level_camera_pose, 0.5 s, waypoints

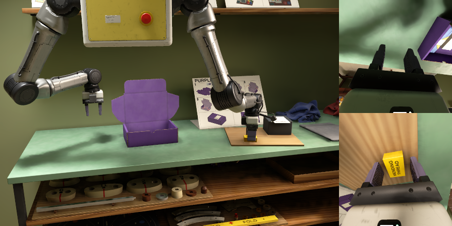R 387 499 1489, 0 100 0, -15 0 -99, 66. L -365 372 1488, 0 100 0, 97 0 25, 47. Base. Camera 534, 0 25 97, 100 1 0
R597625622500600500485500401066 L409593622500600500597500525047 B500500500

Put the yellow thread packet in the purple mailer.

R597626622500600500485500401033
